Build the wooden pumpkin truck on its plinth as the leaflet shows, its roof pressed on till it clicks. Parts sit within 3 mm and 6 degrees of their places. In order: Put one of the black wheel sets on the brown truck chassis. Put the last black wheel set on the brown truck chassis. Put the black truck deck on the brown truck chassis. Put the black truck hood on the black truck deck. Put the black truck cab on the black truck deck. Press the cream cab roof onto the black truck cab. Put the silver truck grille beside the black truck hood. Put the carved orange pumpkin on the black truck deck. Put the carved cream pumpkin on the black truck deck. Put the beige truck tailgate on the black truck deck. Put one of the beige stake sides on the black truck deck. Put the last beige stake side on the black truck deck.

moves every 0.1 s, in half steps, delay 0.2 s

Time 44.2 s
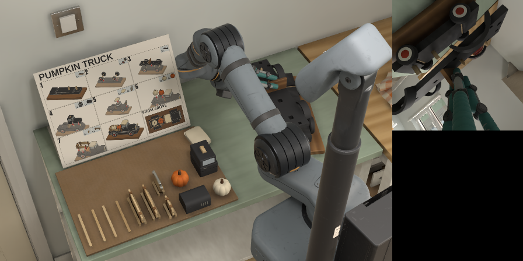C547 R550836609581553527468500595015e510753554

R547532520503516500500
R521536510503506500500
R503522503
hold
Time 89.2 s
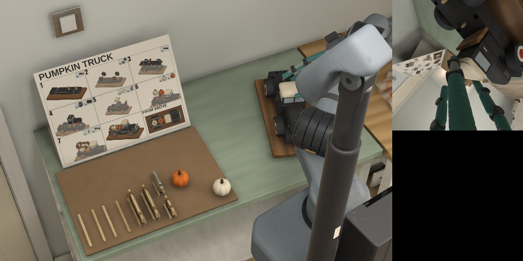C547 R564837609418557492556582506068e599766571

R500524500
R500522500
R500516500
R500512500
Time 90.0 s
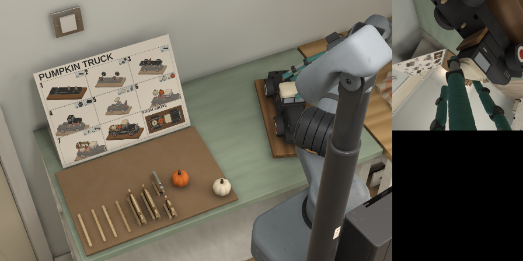C547 R564837609418556491556583506068e600767571

hold
hold
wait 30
R500498500500500500514
R500496500
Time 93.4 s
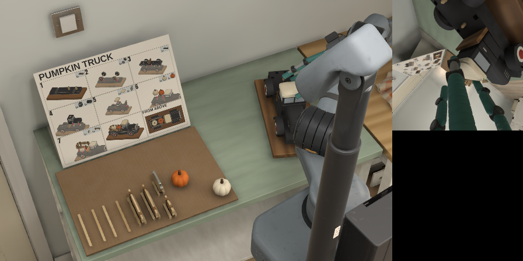C547 R564837609418557491556582506068e599766571

hold
R503494500
R510482501
R514468500501498501500
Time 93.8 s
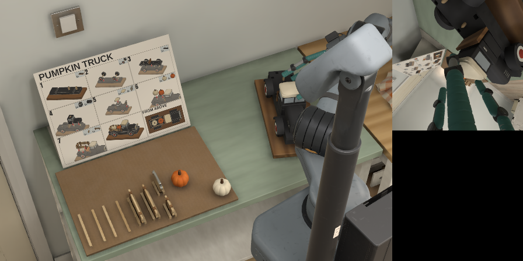C547 R564836609418557491556582506082e599766571

R500456489506488500500e491476494
R474452475511478497500
R440460461520464494500
R419472449524452493500
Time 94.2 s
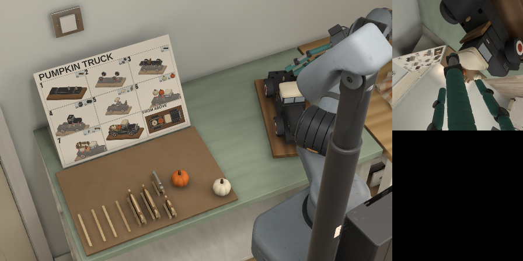C547 R565829608419557488556582512082e600762570

R410486443527448492500
R408498439527446492500
R408504439527444492500
R409508442528444491500
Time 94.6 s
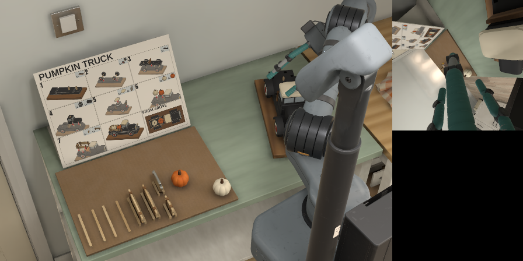C547 R549824597428565475551574545082e584750568

R410510443528444491500
R410510443528446491500
R411512442528446491500
R413514443528448491500
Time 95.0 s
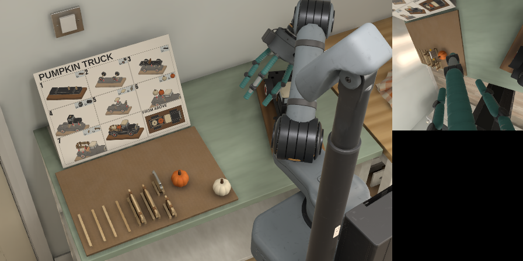C547 R529826585446576464530558576082e563741562

R413516443527448492500e401476444
R414518442527448492500e403480437
R414520442528448491500
R417520442528448491500
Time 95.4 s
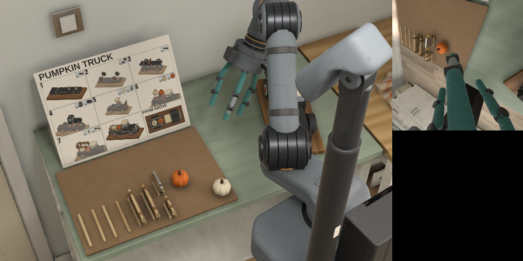C547 R510829573465586463499539592082e541734551

R418522443527450492500
R418524443527450492500
R418526446527452492500
R421528449527454492500
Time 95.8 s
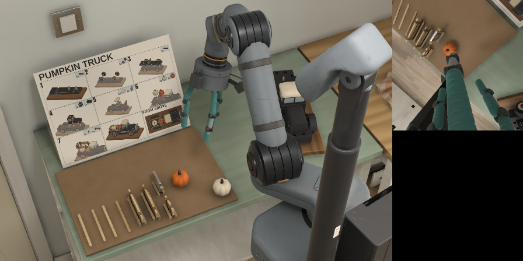C547 R493834560483594472464520591082e522730537

R426530453525456494500
R429532456524458495500
R431534459523460494500
R437536461521462495500
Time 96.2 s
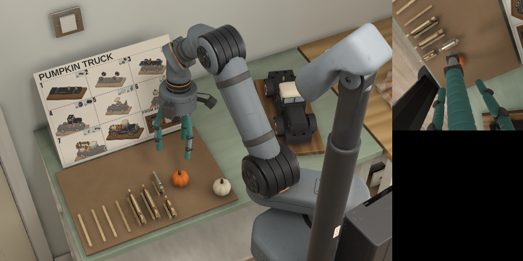C547 R476840550495599487436507576082e507729523

R456538474514474497500
R479536485507488498500
R493522499503496500500
hold
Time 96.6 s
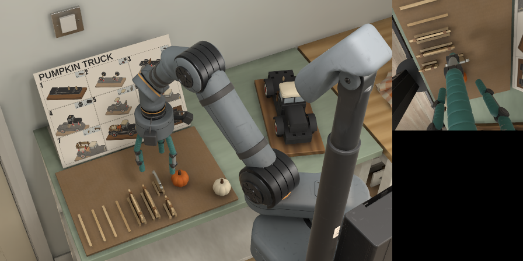C547 R464848542500600499420501560082e495733513

R500500500501500501500
hold
hold
R500514503500500500460
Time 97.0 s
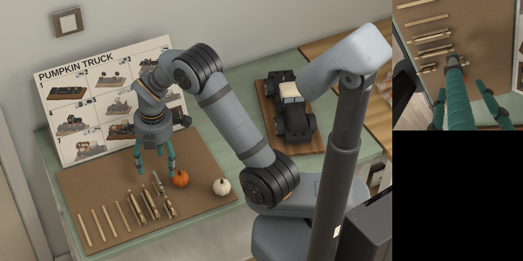C547 R464850542500600500419500559082e494734513

R499530504499500499460
R497538503499500499460
R497538503500500500460
R499534501501500501460
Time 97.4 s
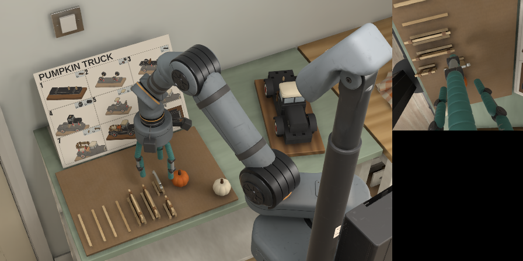C547 R464854543500600500419501559071e493736514

R500528500500500500467
R500518500e496516499
hold
R501500499
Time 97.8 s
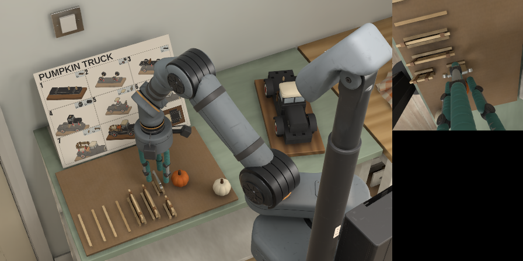C547 R464861543501600499419501559036e490741517

hold
R500500500500500500475
R500502500503500500500
R501504499
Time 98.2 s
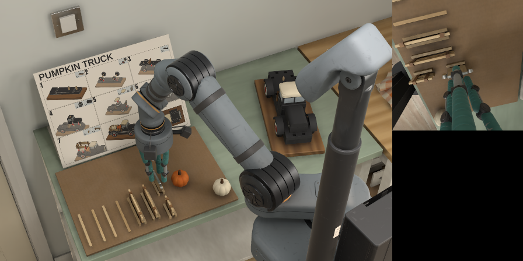C547 R464861543501600499419501559024e490742516

R501504499
hold
hold
R501500499
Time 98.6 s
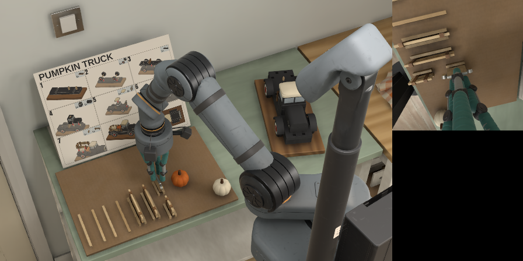C547 R464862543500600501419500559015e490742515

R501484499
R503464500500502500500
R516448507500510500500
R536440515500520500500
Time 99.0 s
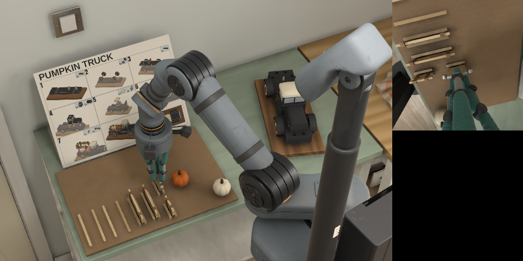C547 R464859543500600501419500559014e490741515

R558434529499534499500
R576434537499542499500
R584440545497548500500
R586448552499552499500
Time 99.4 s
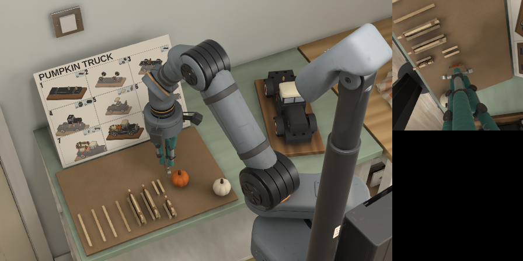C547 R473846547500600501432499573014e498732513

R587458559499554499500
R587466565500554500500
R592474564500554500500
R597478558499554499500
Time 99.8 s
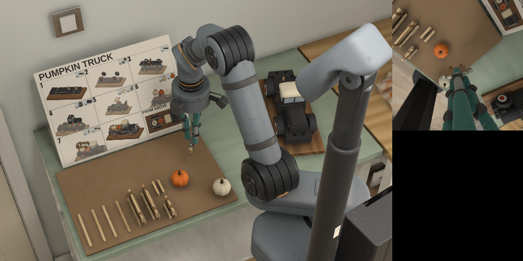C547 R489836557500600500459500591014e511725517

R601484548499554499500
R605486538501554499500e550498515
R608488527501554499500
R611490521501552499500
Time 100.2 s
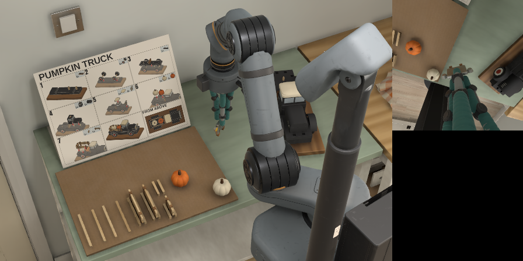C547 R512831570500600500504500600014e523723523

R612492517500552500500
R612494514499552499500
R612498511499552499500
R612500508500550500500
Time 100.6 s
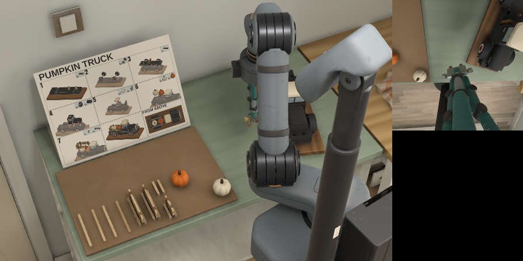C547 R533829574500600500538500593014e535722525

R608508507500546500500
R598520505501542499500
R572544503500532497500
R544564498500520497500
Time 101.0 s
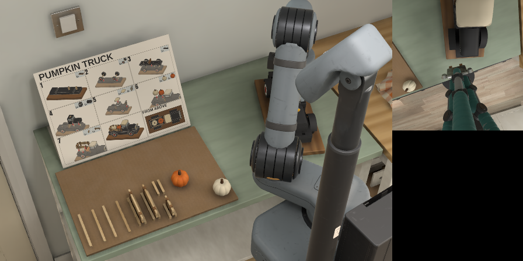C547 R560830577499600500572501569014e547722529

R520566497
R504552499501502499500
R499528499
hold
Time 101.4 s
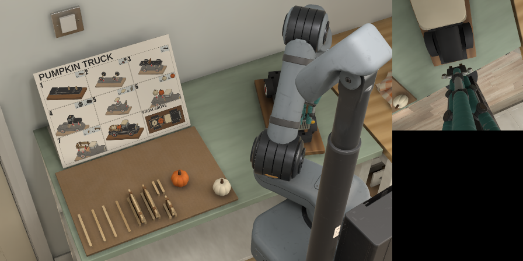C547 R568842576500600500580500559014e554727536

hold
hold
hold
R499502504
R499504507
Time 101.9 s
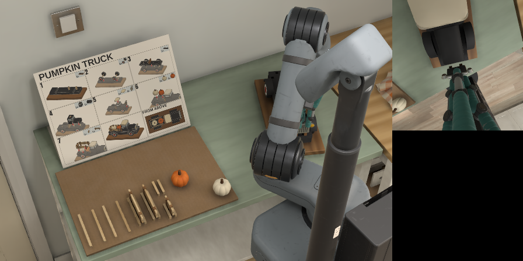C547 R568845576500600500581500559014e554728537

R499504510
R499504510
R499504510
R497504509500502500500
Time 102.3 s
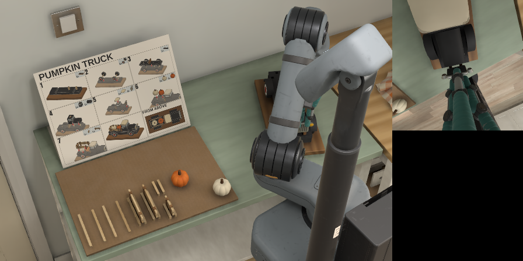C547 R568845578500600500580500559014e554729538

R499504507
R500506506
R500510503e499512501
R499510501
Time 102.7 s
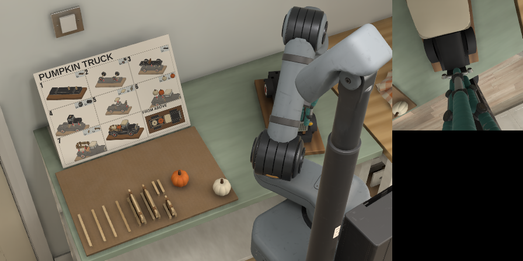C547 R568846580500600500581500559014e554730540

R499510499
R500510500
R500512500
R500510500
